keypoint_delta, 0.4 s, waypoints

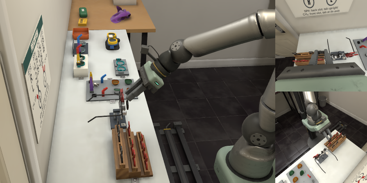R -7 563 850, -71 69 -11, -14 1 99, 21. Camera 766, 2 54 84, 100 -3 0

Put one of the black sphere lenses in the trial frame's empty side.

R488541569500500505501499495
